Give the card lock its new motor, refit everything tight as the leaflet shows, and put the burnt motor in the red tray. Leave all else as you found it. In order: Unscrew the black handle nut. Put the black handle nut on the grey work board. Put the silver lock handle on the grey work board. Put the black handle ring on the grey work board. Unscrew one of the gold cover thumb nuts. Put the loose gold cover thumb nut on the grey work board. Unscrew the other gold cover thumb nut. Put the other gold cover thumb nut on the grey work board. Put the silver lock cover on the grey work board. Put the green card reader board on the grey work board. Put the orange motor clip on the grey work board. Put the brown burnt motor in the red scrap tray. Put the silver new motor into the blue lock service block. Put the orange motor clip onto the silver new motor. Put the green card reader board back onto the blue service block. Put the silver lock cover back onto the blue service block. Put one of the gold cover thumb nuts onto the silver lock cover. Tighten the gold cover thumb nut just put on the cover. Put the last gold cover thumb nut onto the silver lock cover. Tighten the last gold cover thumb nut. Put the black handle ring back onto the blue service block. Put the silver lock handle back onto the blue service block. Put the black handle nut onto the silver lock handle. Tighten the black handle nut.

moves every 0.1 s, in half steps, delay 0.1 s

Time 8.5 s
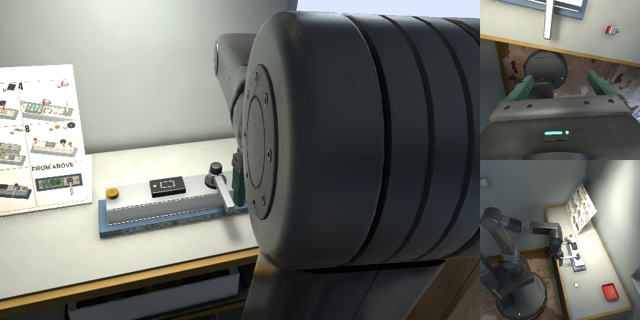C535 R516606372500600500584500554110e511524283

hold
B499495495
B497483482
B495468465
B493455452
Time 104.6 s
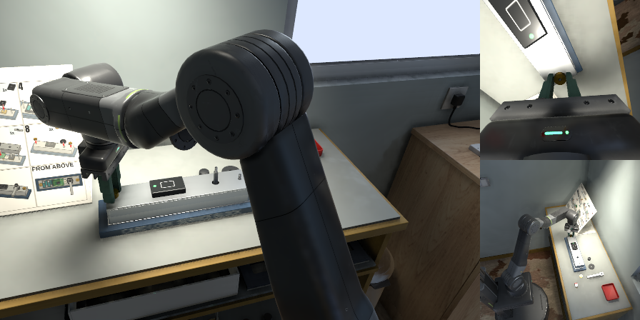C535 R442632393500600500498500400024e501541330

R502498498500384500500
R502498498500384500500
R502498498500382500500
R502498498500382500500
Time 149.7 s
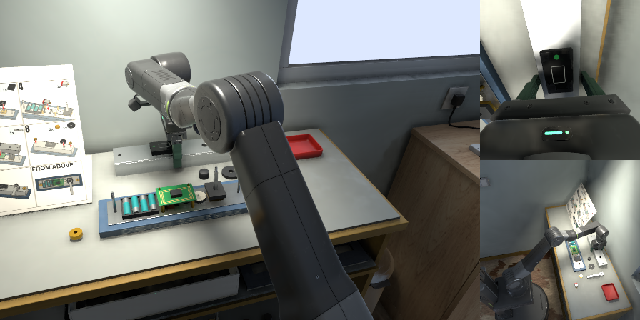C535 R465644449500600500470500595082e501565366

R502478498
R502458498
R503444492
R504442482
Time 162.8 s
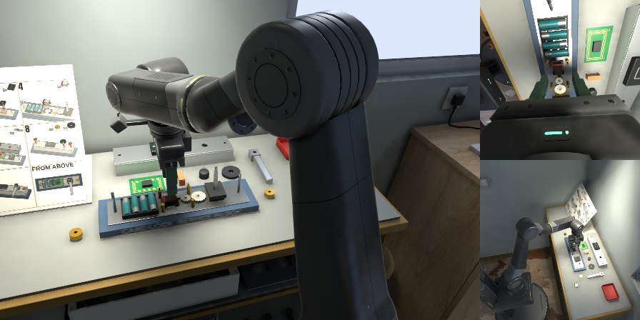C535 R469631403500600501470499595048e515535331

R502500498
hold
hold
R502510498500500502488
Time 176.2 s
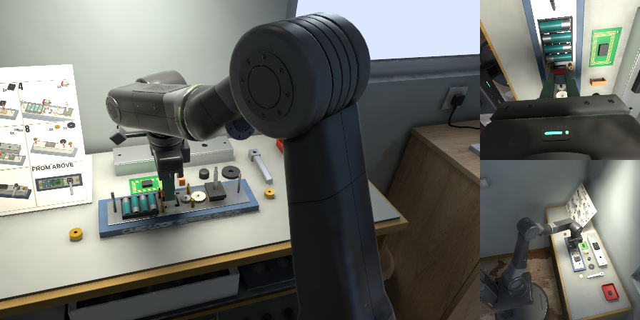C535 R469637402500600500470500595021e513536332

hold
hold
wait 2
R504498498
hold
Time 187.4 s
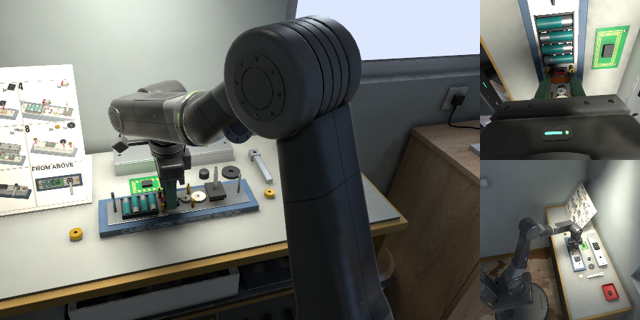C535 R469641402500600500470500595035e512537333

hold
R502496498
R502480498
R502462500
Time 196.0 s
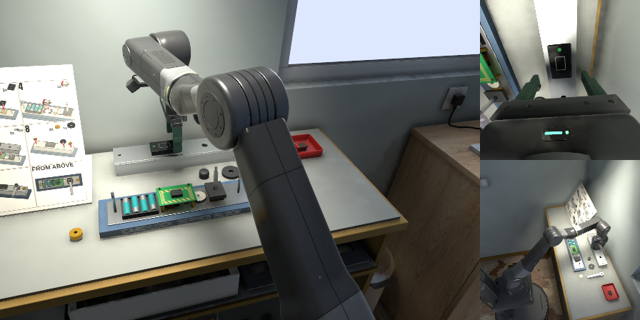C535 R465632449500600499470501595085e502562364

hold
R502498498
hold
R502506498
R502522498
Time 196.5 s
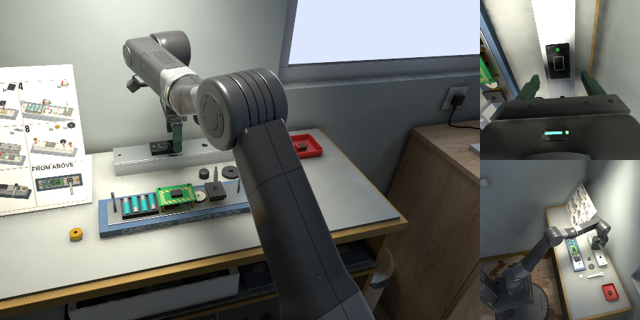C535 R465632449500600500470500595085e502563365

R500536500
R500542500
R502538498
R502530498
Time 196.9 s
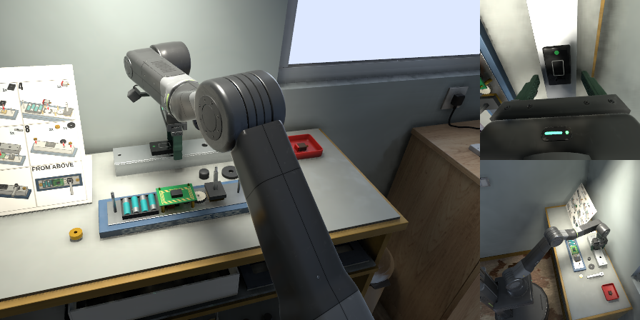C535 R465640449500600500470500595085e501564366

R502518498
hold
hold
hold
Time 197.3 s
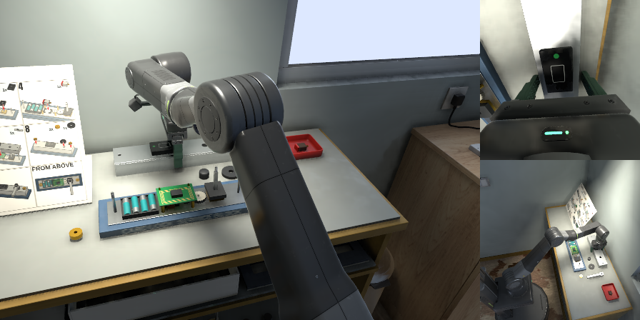C535 R465644449500600500470500595085e501565366

R500500498
hold
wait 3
R500500498502502500460
R500500498502502500460
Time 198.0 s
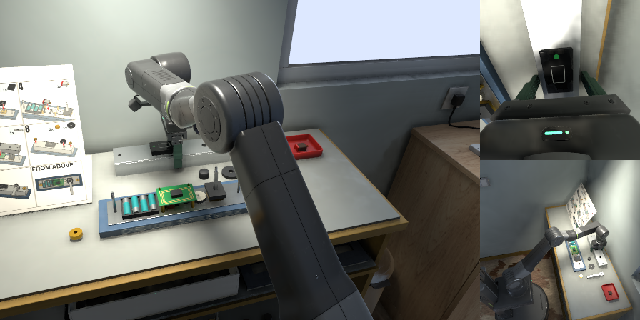C535 R465645449500600500470500595085e501565366

R502498498500500500460
hold
hold
R502498498500500502460
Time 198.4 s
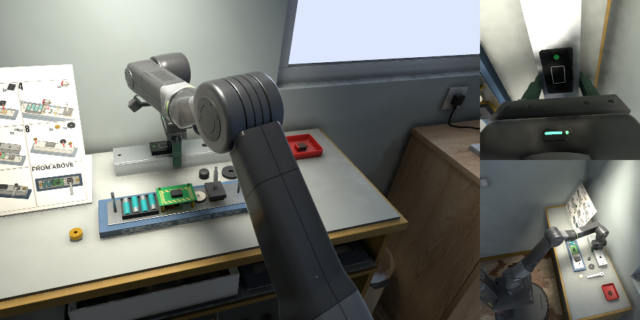C535 R465644449500600500470500595068e501565366

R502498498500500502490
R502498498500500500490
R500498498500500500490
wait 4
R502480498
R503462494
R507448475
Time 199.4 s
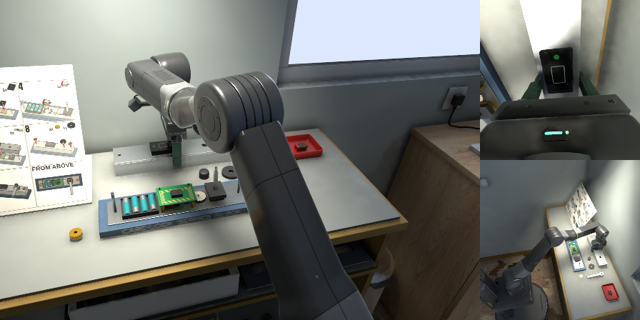C535 R465644449500600500470500595068e501565366

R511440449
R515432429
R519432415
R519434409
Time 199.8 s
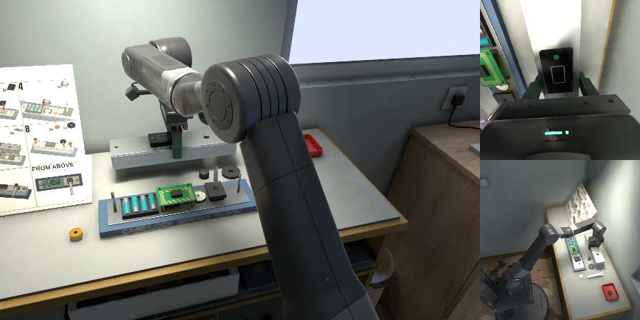C535 R467631439500600501470500595068e505554356

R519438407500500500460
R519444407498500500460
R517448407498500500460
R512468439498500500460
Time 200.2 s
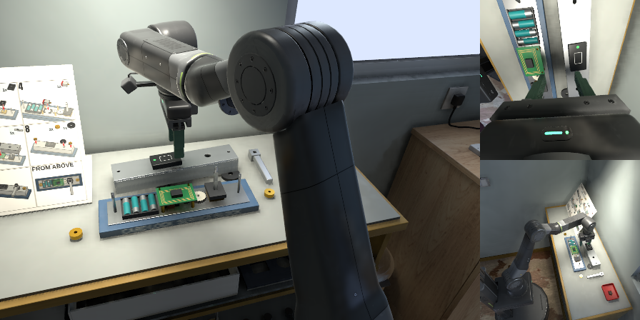C535 R471617417500600501470499595058e516536335

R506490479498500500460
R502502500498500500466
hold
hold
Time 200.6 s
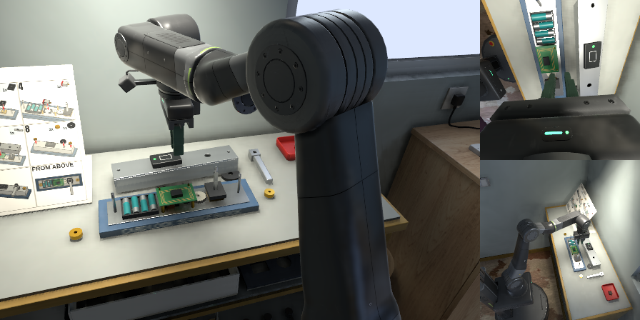C535 R472614412500600500470500595018e517535333

hold
R499502512498498500540
R495506528498498500540
R493514548496496498540
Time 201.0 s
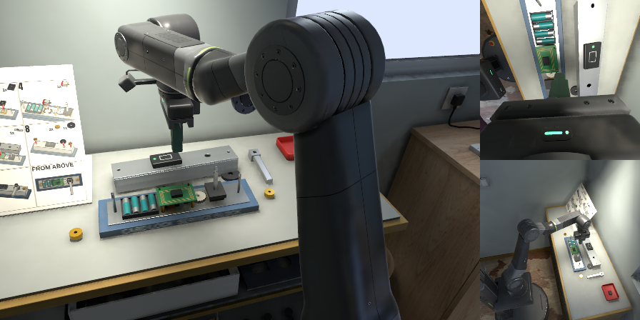C535 R472614413500600499470500595000e516536334

R490518559492496497540
R487526569492494497540
R489534569494494497540
R491546553494496497523
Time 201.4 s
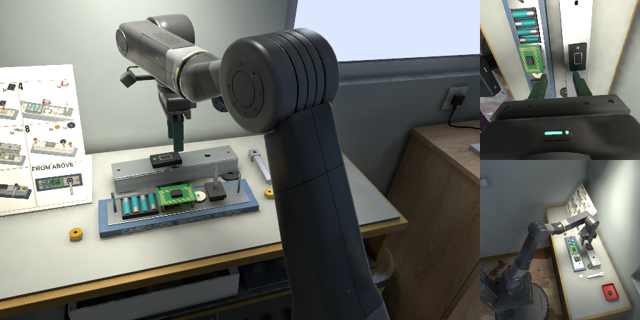C535 R469619426502600495466506594061e509545347

R494554536
R498546520
R501532508
R502516502
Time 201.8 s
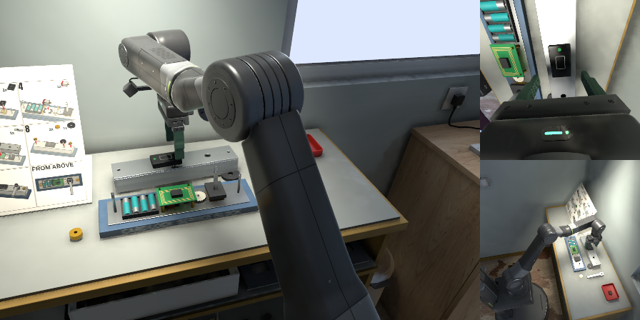C535 R468630435503600492465509593084e504554357

hold
hold
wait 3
R502496498
hold
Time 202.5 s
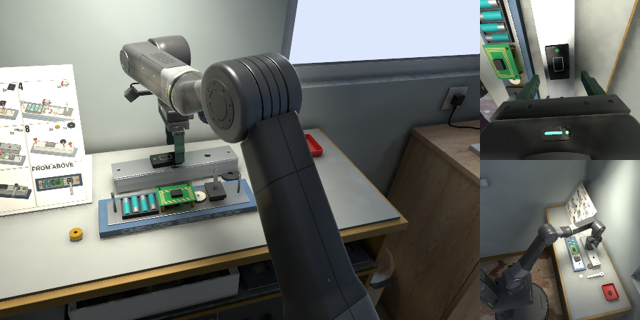C535 R468632435503600492465509593084e504555357

hold
hold
R502512496496500500500
R505526494494500499500
R505534494
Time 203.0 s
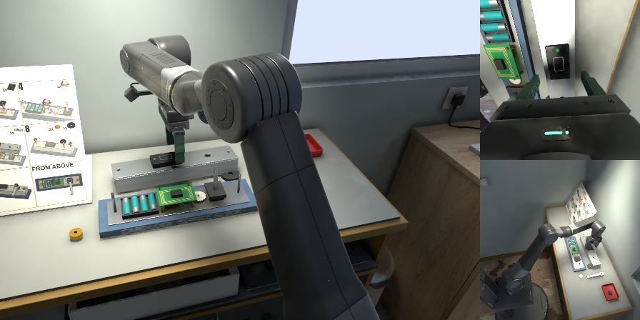C535 R468634435504599490465510593084e504556359

R505532494498500500500
R503528494
R502524496
R502516496
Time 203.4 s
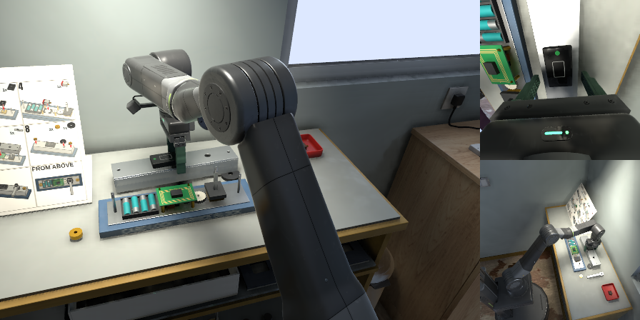C535 R469640434504599489465512593084e503557359

R502512498
hold
hold
hold
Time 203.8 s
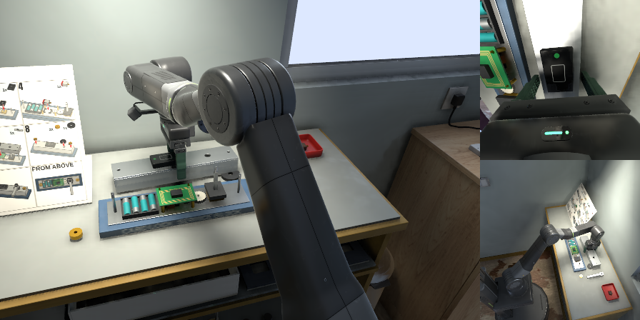C535 R469643434504599489465512593084e503558360

R502498498500500500460
R500498498500500500460
R500498498500500500460
R502500498500500500460
R502500498500500500490
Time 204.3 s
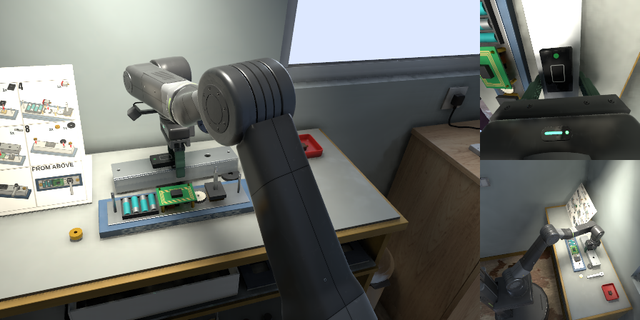C535 R469643434504599489465512593068e503558360

R502500498500500500490
R502500498500500500490
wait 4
R502480498
R502460498
R500442498
R501436494
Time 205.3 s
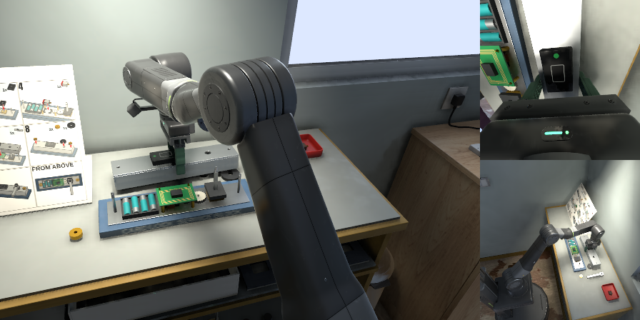C535 R469639434504599489465512593068e504557359

R506438479504500502500
R510440459506502503500
R512434437506504503500
R514430423508504503500
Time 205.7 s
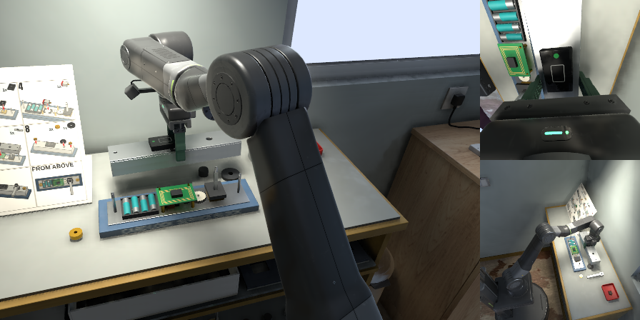C535 R470627429503600491465510593068e507550352

R518432417508504503500
R519440415508504503500
R516460425508504503500
R512480439506502503500
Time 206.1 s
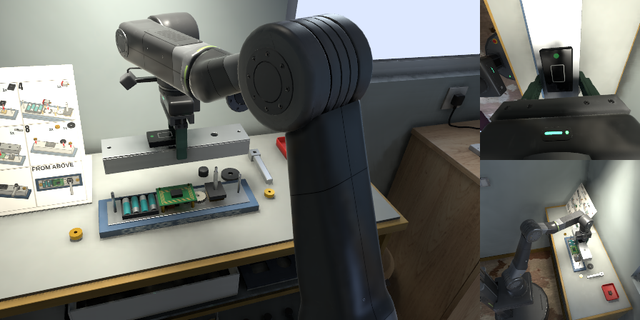C535 R473613412501600497468503595068e516536334

R508514465502502500500
R503542486
R500556498
R502554500
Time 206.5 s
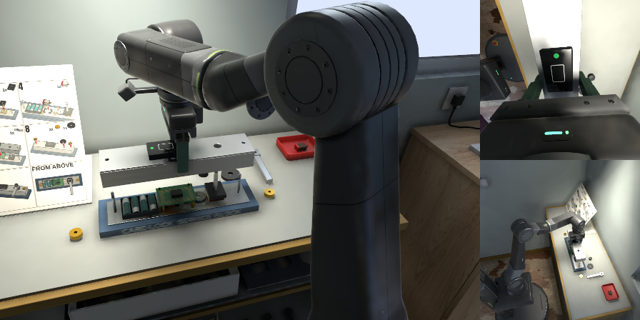C535 R474616403500600500470500595068e520532327

R502540498
R502522498
R502506498
hold
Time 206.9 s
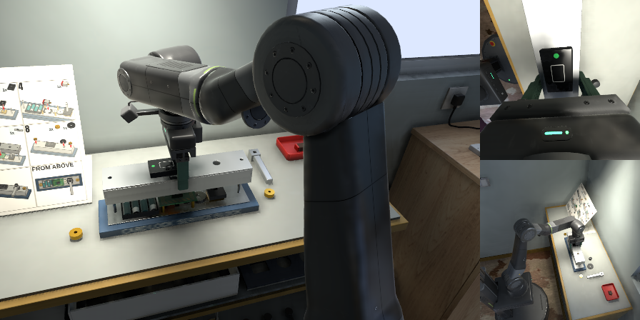C535 R474626403500600500470500595068e518533329

R502496498
hold
R502498498
R502502498
R502506498
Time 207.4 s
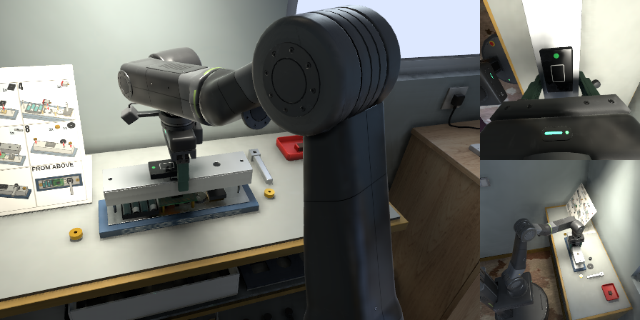C535 R474626403500600500470500595068e518533329

R500506498
R500506498
R502506498
R502506498
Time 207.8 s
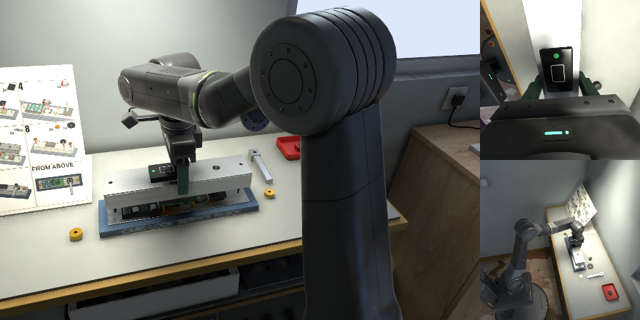C535 R474628403500600500470500595068e518534330

R502506500
R502506500
R502506498
R502508498
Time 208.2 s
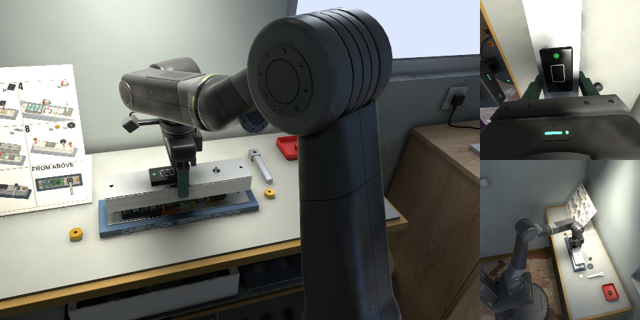C535 R474631404500600500470500595068e517534330

R502508498
R502506498
R500506498
R500506498
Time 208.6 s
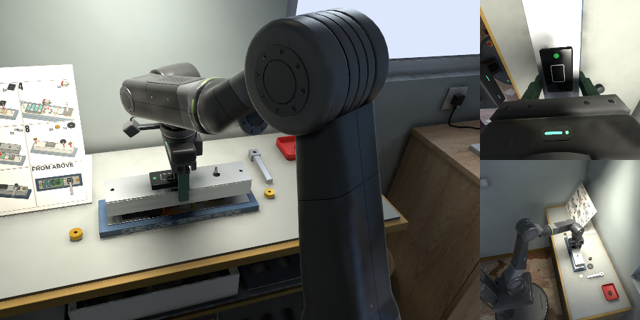C535 R474633403500600500470500595068e517535331

R502506498
R502506498
R502508498
R502508498
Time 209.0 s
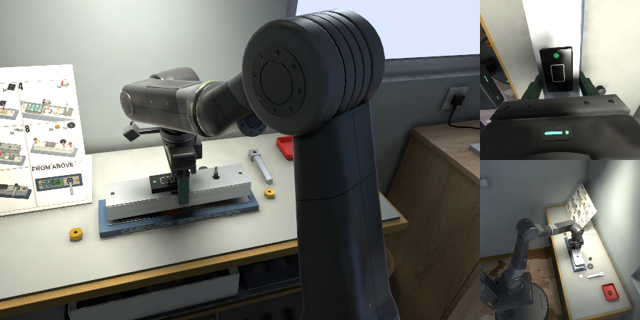C535 R474636403500600500470500595068e516535332

R502508498
R502506498
R500506498
R502506498
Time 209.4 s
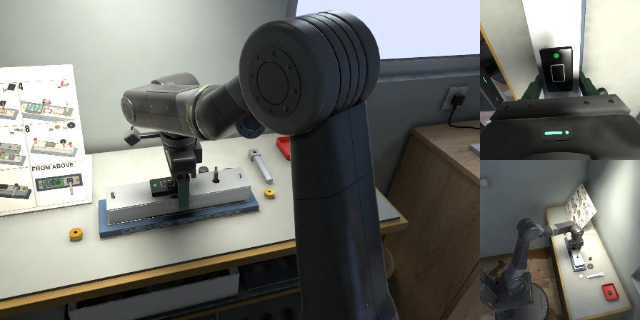C535 R474638403500600500470500595068e515536332

R502496498
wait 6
R502498500
R502500502
R500500502
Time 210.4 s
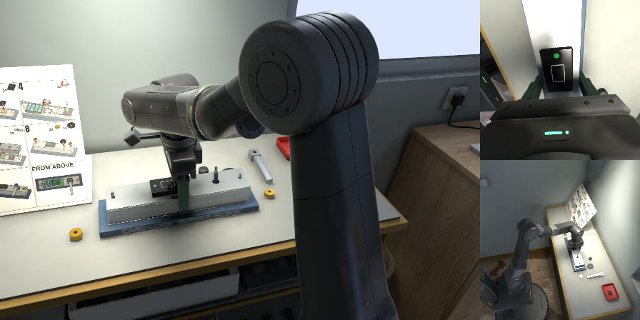C535 R474638403500600500470500595068e515536333

R498500498
R498498496
R503498494
hold
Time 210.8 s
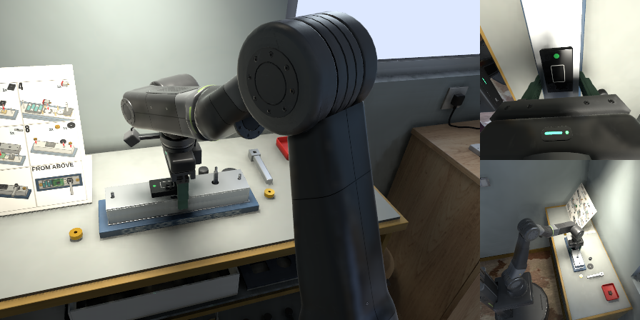C535 R474638403500600499470500595068e515536333

R505498494
R506498497
R508498499
hold
R504498500
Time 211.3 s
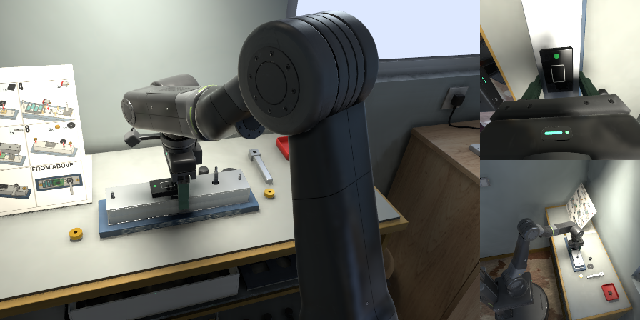C535 R474638403500600500470500595068e515536333

R502498500
hold
R500496498
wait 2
R502498498
R502500498500500500514
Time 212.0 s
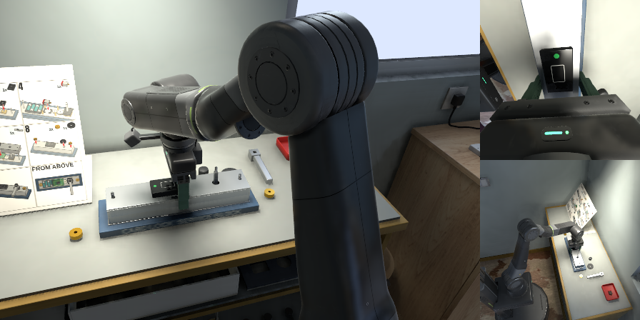C535 R474638403500600500470500595068e515536333

hold
hold
hold
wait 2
R502494498
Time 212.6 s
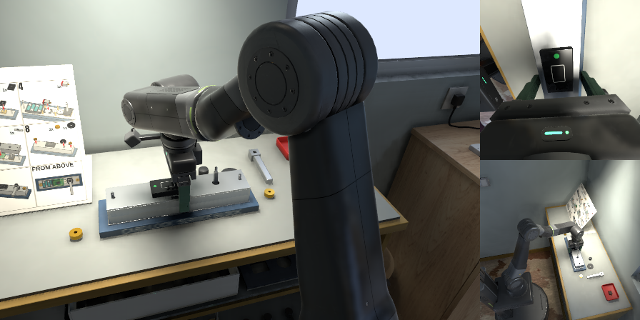C535 R474639403500600499470501595082e515536333

R502474498
R498456498
R485454490502492500500
R464464480500482500500
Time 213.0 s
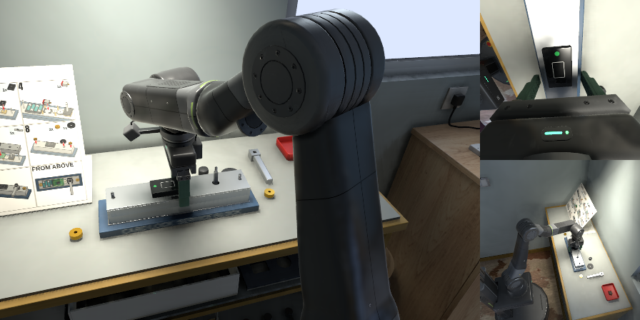C535 R474633403500600500470500595082e516535331

R433476467500470500500
R408488457500458500500
R395498447500452500500
R393504447500450502500
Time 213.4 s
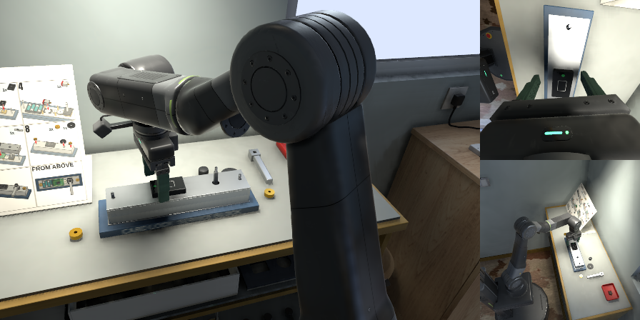C535 R460628397500600500449500586082e512535328

R393510447500450502500
R397518449500452500500
R410528455500458500500
R427534465500466502500
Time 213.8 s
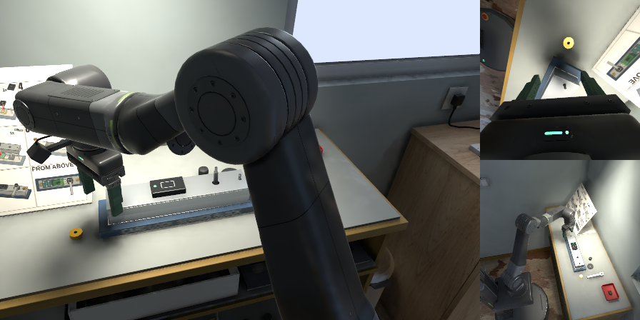C535 R436631385501600500421500561082e500540326

R458532480500478502500
R485524490
R498512496500498502500
R500502498
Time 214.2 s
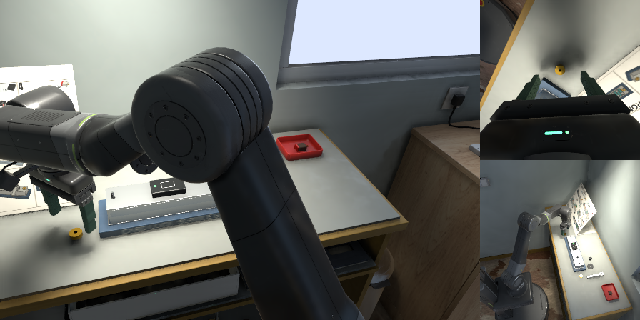C535 R425638380501600500411500546082e492545326

hold
hold
R504510500500500500460
R504524500500500500460
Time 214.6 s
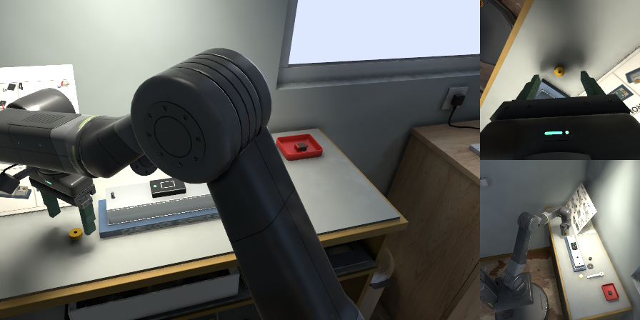C535 R425638380500600500411500546082e492545326

R502532498500500500460
R502530498
R502524498500500502463
R502518500
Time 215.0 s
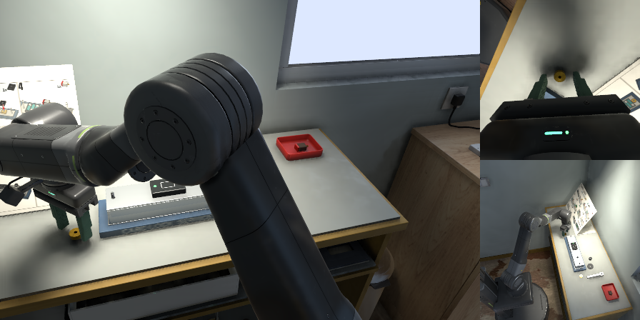C535 R425645380500600500411500546042e490546327

R502508500
hold
hold
R502498498
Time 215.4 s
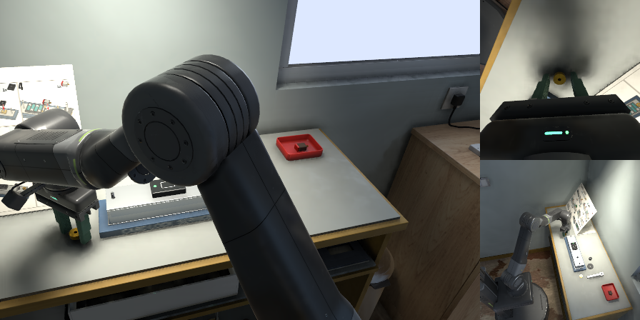C535 R425647380499600500411500546040e489547327

hold
hold
hold
R502498498500500500464
hold
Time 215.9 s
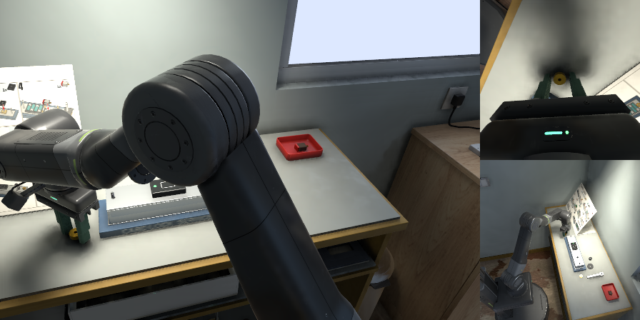C535 R425647380499600500411500546026e489547327

R502498500
hold
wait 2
R502478498
R504456500500496500500
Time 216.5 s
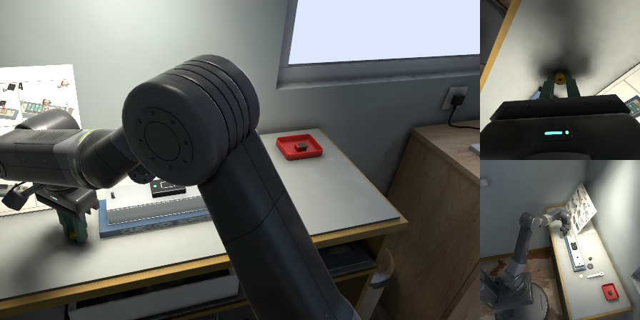C535 R425646380500600500411500546022e490546327

R511434507500480500500
R523424514500460500500
R536426524500434500500
R545440533500414500500
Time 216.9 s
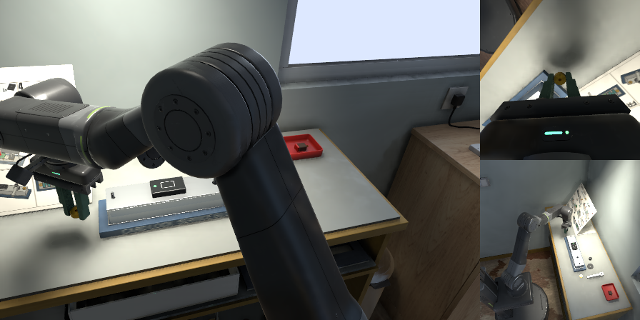C535 R428633383499600500403500525022e494543326

R549456537500404500500
R549472535500404500500
R543488528502418500500
R534502522502438500500
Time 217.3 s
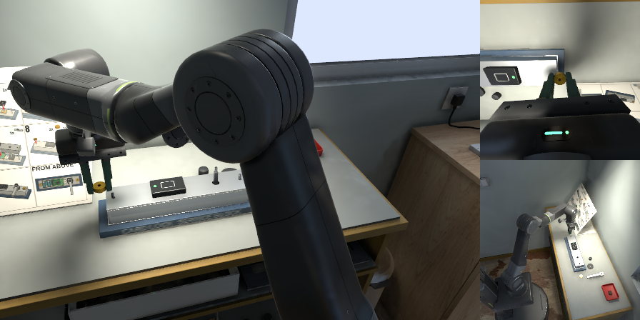C535 R438624391500600499410499456022e501540327

R519510512500464500500
R508512505500486500500
R504508500
hold
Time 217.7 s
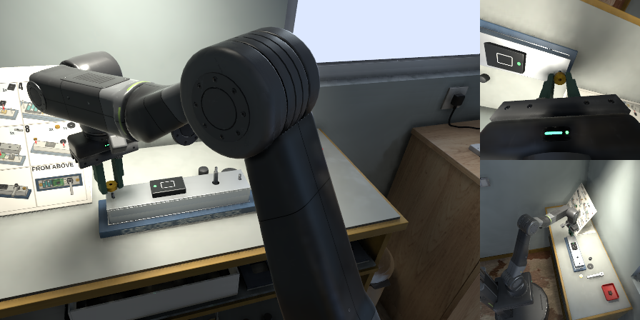C535 R442627393500600500423500436022e502540329

R502498498500500500500
hold
R502500498
R502502498
R502506498
R502508498
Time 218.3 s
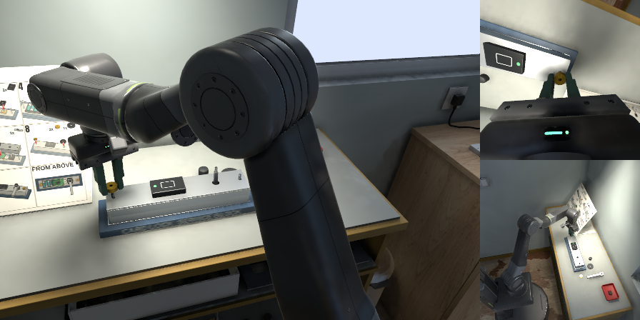C535 R442627393500600500423500436022e502540329

R502506498
R502506498
R502506498
R504506498
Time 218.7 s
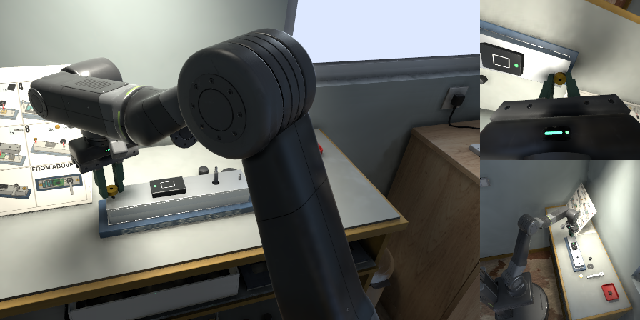C535 R442630393500600500423500436022e501540329

R504506498
R502502498
hold
R502498498
hold
